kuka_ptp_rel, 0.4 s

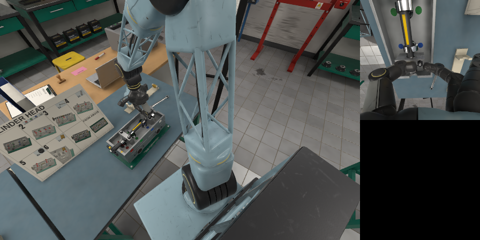R joints 15 14 16 126 -6 40 -6, 548 -8 149, 0 0 -100, 98 19 0, 12, tips 0 -19 158, 30 124 157, 0 17 160, -30 125 157. Torso joints 476. Base. Camera -1 158 780, 48 -37 -79, -61 -79 0

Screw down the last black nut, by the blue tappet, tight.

PTP_REL {A1 -0.19, A2 -0.02, A3 -0.20, A4 0.02, A5 0.09, A6 -0.03, A7 1.04}
GRIP(2.2)
SET_thumb({thumb_x 0.0, thumb_y 4.9, thumb_z -0.1})
SET_middle({middle_x 0.0, middle_y -5.0, middle_z -0.4})
